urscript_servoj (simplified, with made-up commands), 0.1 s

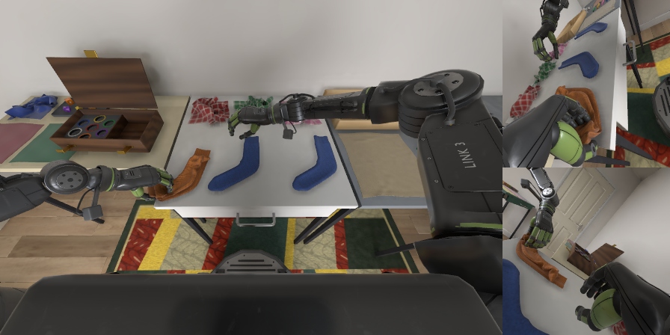R joints 97 20 -127 74 25 36 66, 538 50 864, 5 53 -85, 8 84 53, 21, tips 15 29 124, 21 65 125, 4 65 125, -12 65 122, -27 67 109. L joints 86 93 -109 125 98 -36 -33, 336 297 796, 2 -3 -100, -58 82 -4, 35, tips 15 -25 123, 21 -74 125, 4 -77 125, -12 -76 121, -28 -77 109. Torso joints 330. Base. Head 0 55. Camera 93 2 1292, 57 0 -82, 0 -100 0
right: servoj([1.6921, 0.3548, -2.2150, 1.2830, 0.4321, 0.6236, 1.1521])
right: rq_move(198)
right: set_thumb([0.015, 0.029, 0.124])
right: set_index([0.021, 0.065, 0.125])
right: set_middle([0.004, 0.065, 0.125])
right: set_ring([-0.012, 0.065, 0.122])
right: set_little([-0.027, 0.067, 0.109])
left: servoj([1.5013, 1.6162, -1.8976, 2.1867, 1.7028, -0.6263, -0.5769])
left: rq_move(161)
left: set_thumb([0.015, -0.025, 0.123])
left: set_index([0.021, -0.074, 0.125])
left: set_middle([0.004, -0.077, 0.125])
left: set_ring([-0.012, -0.076, 0.121])
left: set_little([-0.028, -0.077, 0.109])
set_torso([0.330])
set_base([0.000, 0.000, 0.0000])
set_head([-0.0017, 0.9607])

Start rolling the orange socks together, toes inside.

right: set_thumb([0.015, 0.028, 0.124])
right: set_ring([-0.012, 0.066, 0.122])
left: servoj([1.5229, 1.5442, -1.8561, 2.2045, 1.5495, -0.7814, -0.3549])
left: rq_move(125)
left: set_thumb([0.016, -0.014, 0.124])
left: set_index([0.022, -0.079, 0.125])
left: set_middle([0.004, -0.077, 0.126])
left: set_ring([-0.012, -0.078, 0.121])
left: set_little([-0.028, -0.080, 0.109])
set_base([0.000, 0.000, -0.0003])
set_head([-0.0045, 0.9608])
